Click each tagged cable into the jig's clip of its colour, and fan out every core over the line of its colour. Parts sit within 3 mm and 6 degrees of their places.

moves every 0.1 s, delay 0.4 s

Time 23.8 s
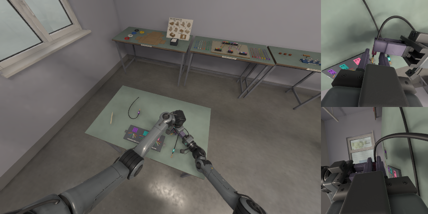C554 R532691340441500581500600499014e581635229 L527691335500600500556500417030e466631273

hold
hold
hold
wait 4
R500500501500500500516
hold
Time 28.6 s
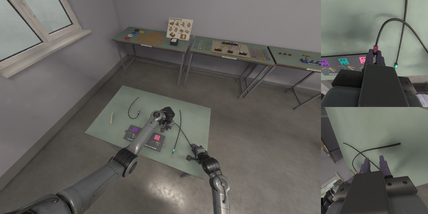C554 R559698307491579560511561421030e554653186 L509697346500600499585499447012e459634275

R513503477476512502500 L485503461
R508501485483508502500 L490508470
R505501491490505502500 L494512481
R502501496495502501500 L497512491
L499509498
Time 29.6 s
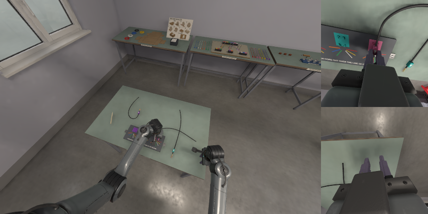C554 R570701288500600500481500402030e547652202 L492706328500600500595500467012e446648253

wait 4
L500502500
L499504500
L499505500
L499505500
L500505500
L500505500
hold
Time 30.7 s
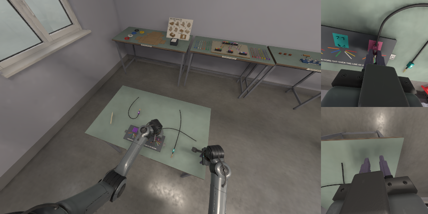C554 R570701288500600501481501402030e547652202 L492708328500600500595500467012e446648253

hold
L500502500
L500498500
L500495500
L500493500
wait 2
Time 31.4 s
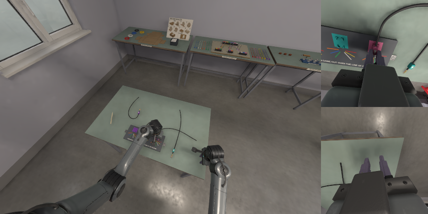C554 R570701288500600501481501402030e547652202 L491708328500600500595500467012e445648253

hold
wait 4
L500502500501500500500
L500504500
L499505500
L500505500
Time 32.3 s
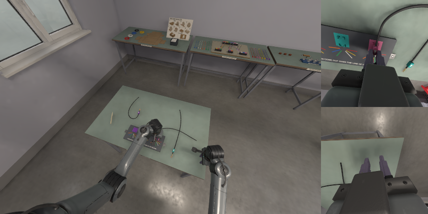C554 R570701288500600501481501402030e547652202 L491706328500600500595500467012e446648253

L500505500
L500505500
hold
L500505500
hold
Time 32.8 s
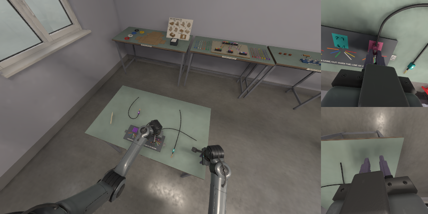C554 R570701288500600501481501402030e547652202 L491709328500600500595500467012e445648253

hold
L500501500
L500498500
L500494501
L500493500
L500495500
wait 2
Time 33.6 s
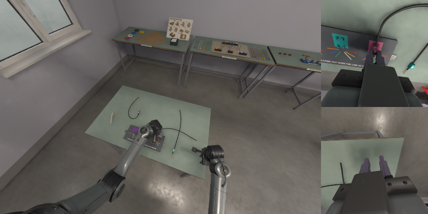C554 R570701288500600501481501402030e547652202 L491708328500600500595500467012e445648253

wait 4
L500502499
L500505499
L499506500
L499505500
L500505500
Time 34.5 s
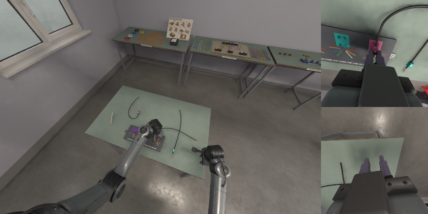C554 R570701288500600501481501402030e547652202 L491706328500600500595500467012e446648253

L501505500
L500503500
hold
hold
L499506498
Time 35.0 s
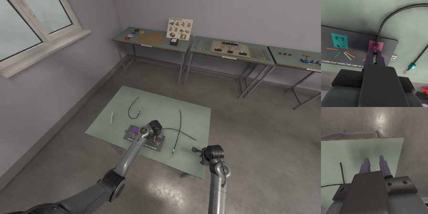C554 R570701288500600501481501402030e547652202 L491709328500600500595500467012e445648253

L499510497
L498513496
L497516495
L497516495
hold
L498511496
L499506497
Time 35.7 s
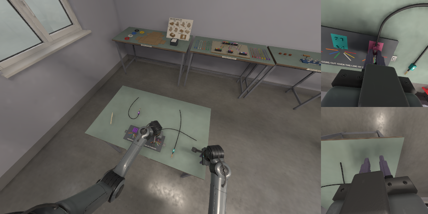C554 R570701288500600501481501402030e547652202 L491710328500600501594500467012e444649253

L500502498
L500499499
L500499500
hold
hold
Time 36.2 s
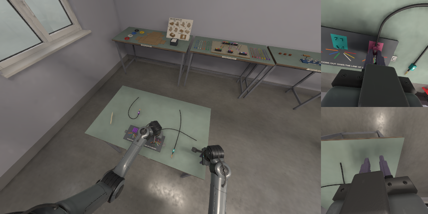C554 R570701288500600501481501402030e547652202 L491710328501600502594500467012e444649253

hold
hold
R500500500 L500498500
hold
hold
L500497500499499500518
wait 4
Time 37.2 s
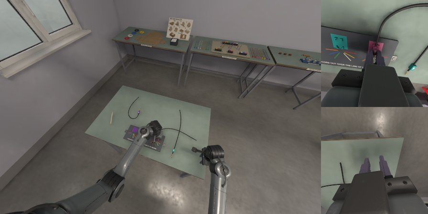C554 R570700288500600501481501402030e547652202 L491710328500600501595500467012e444649253

hold
R502500497 L500498500
R507500494500498500500 L500492500
R515500487500495500500 L495485502
R524500478500493500500 L484480505
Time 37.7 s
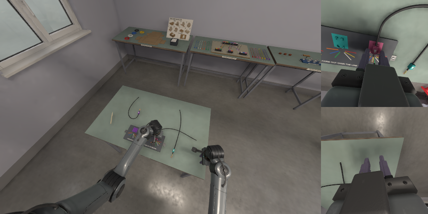C554 R570701288500600501481501402030e547652202 L491709328500600500595500468030e445648253

R530501470500491500500 L472482509
R534501466500489500500 L462492512
R536500465500488500500 L461499513
R537500465499488500500 L466500512
R537500465499489499500e495500501 L476500509
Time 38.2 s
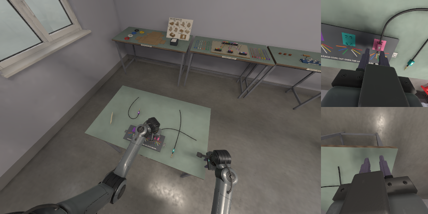C554 R577700282500600501488501401030e546653199 L488703330500600500595500468030e446649252

R538499465500489499500e496499503 L485500506
R537500465500488500500e500499504 L492500503
R537500465499488500500e503499506 L497500501
R537500465499488499500e507500507
R538500465500489499500 L500500500
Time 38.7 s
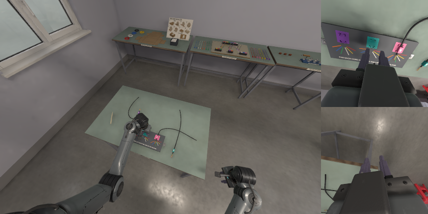C554 R599701261500600501512501401030e541653195 L469700336501600500595500468030e443649252

R537500464500489500500
R537499465499488500500
R537499465499488499500
R538500464500488499500
R537500464500488500500
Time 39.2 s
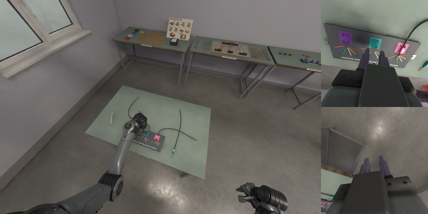C554 R619701241500600501534501406030e544652199 L468700336500600500595500468030e443649252

R537500465499489500500
R537499466499489500500
R535499466500489499500
R531500470500490499500
R525500475500492500500
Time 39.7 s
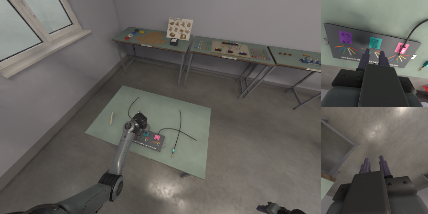C554 R640701222500600501554501416030e556652202 L468700336500600500595500468030e443649252

R519500482500494500500
R512500489
R506500494499498500500
hold
hold
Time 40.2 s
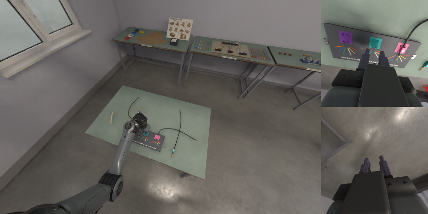C554 R656701206500600501568501427030e572649198 L468701336500600500595500468030e443649252

hold
hold
hold
L500501500
hold
hold
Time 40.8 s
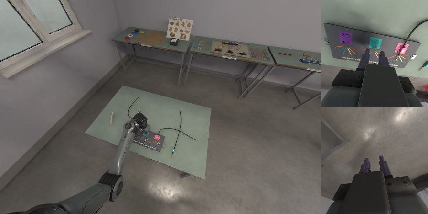C554 R660700203500600500571500430030e576648196 L468700336500600500595500468030e443649252

hold
B500502501
B501507503
L499500500 B503515506
R498501501 B505523509
B506531512
B504538515
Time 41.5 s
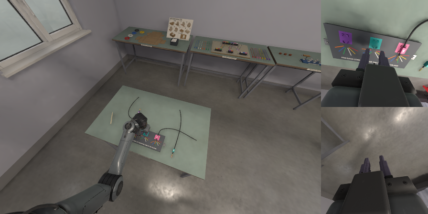C554 R660700203500600500571500429030e576648196 L468701336500600500595500468030e442649252

B502545518
B501551520
B502555522
B504560523
B506563525
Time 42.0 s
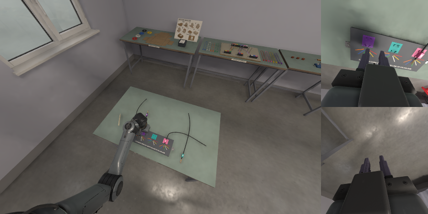C554 R660700203500600500571500429030e576648196 L468701336500600500595500468030e442649252

B507566526
B509568527
B510568527
B511568527
B511567526
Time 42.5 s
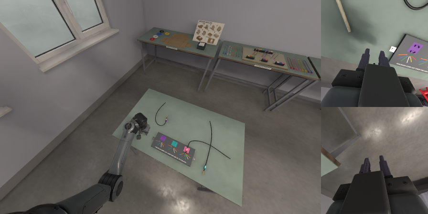C554 R660700203500600500571500429030e579648193 L468701336500600500595500468030e446649251

B511565526
B511561525
B510558523
B509554521
B508548519
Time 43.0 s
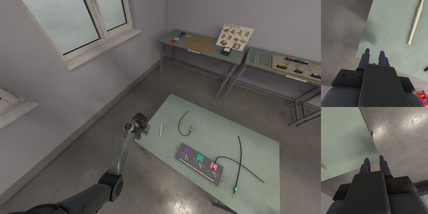C554 R660701203500600500571500429030e579648193 L468701337500600500595500468030e446649251

B507542517
B506535514
B505529511
B504521508
B503513506
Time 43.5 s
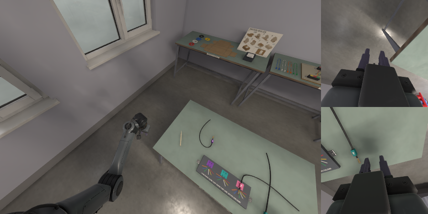C554 R659701203500600500571500429030e576648196 L467701337500600500595500468030e443649252

hold
hold
hold
hold
hold
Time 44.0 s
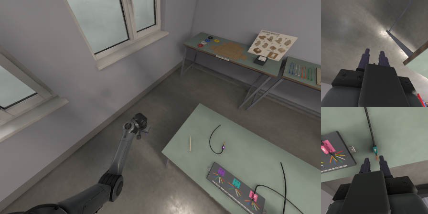C554 R659701203500600500571500429030e576648195 L468701337500600500595500468030e443649252

hold
hold
R502504502
R504510504500499500500
R507516504500498500500
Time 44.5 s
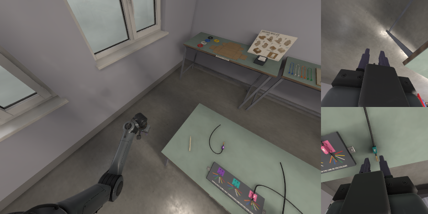C554 R660701203500600500571500429030e576648196 L468701336500600500595500468030e443649252

R507519504500498500500
R504518503
R501515501
R500512500
R500508500
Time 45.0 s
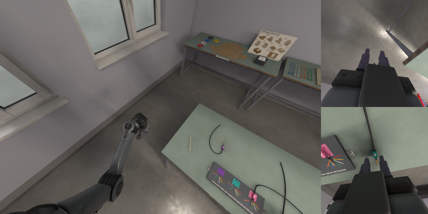C554 R662706205500600500572500431030e578648192 L468701336500600500595500468030e442649252

R500504500
hold
hold
hold
R500500500500500500470
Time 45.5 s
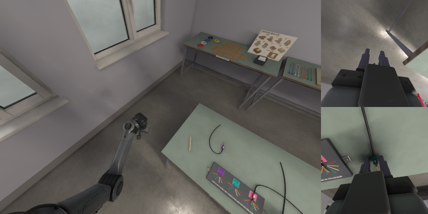C554 R662713205500600500572500431030e580647187 L468701336500600500595500468030e442649252

hold
hold
hold
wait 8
R500497500
R500491500
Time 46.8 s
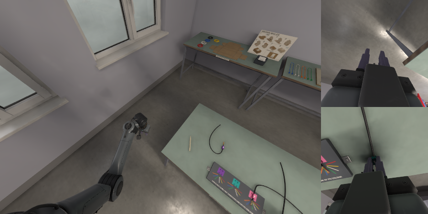C554 R662713205500600500572500431012e580647186 L468701336500600500595500468030e442649252

R498481503
R495471507500499500500
R487473515
R476486526500499500500
R469496534
R467500535500498500500
R468500535
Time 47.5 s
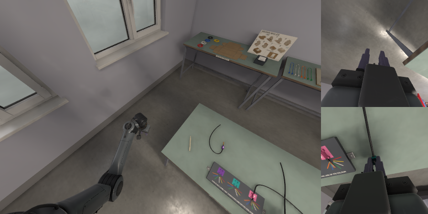C554 R661705207500600500573500432012e578648193 L468701336500600500595500468030e442649252

R468500536500498501500
R468500536500498501500
R468500535500498500500
R468501535
R468501535500498500500
